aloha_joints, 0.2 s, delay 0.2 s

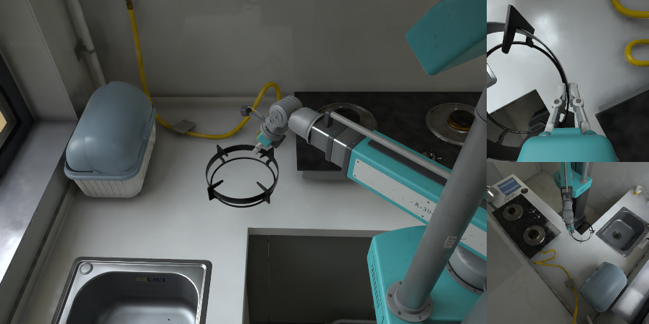R joints -49 34 37 9 -64 -18, 451 494 196, 18 41 -89, 90 -43 -1, 3. Torso joints 690. Camera -468 444 1106, 69 7 -72, 6 -100 -4
[-0.848, 0.034, 0.037, 0.152, -1.126, -0.312, 0.04, 0.690]

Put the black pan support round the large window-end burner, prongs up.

[-0.681, 0.020, 0.023, 0.160, -1.131, -0.295, 0.00, 0.690]
